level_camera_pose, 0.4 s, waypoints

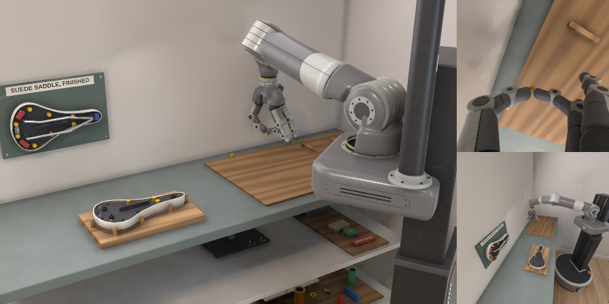R 136 715 1997, 0 100 0, 82 0 -58, 4, tips 0 -16 158, 30 98 176, 0 12 160, -30 102 174. Base. Camera 803, 0 37 93, 100 1 0
R534679749500600500582500442004t500500500i500500500m500500500r500500500 B500500500

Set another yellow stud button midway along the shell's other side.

R511676717500600500588500453000t500506497m500491495r500506495
